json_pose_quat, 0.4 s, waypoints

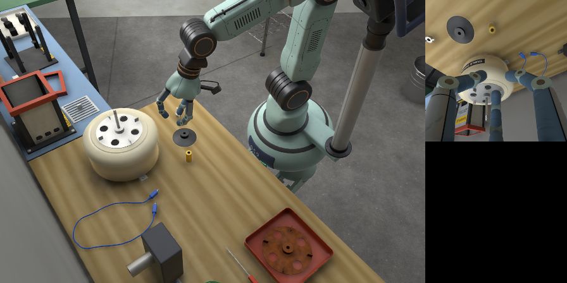R 360 -71 213, 27 -5 -96, 86 46 22, 35, tips 0 -26 146, 22 13 146, -23 13 146. Base. Camera 720 540 955, -41 -49 -77, -80 60 4
{"arm": {"position": [0.360, -0.071, 0.213], "rotation": [0.130, 0.516, 0.846, 0.048], "gripper": 0.035, "thumb": [0.000, -0.026, 0.146], "index": [0.022, 0.013, 0.146], "middle": [-0.023, 0.013, 0.146]}, "base": [0.000, 0.000, 0.000]}

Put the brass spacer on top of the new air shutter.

{"arm": {"position": [0.332, -0.046, 0.072], "rotation": [0.001, 0.504, 0.864, 0.001], "gripper": 0.036, "index": [0.021, 0.013, 0.146], "middle": [-0.022, 0.012, 0.146]}}
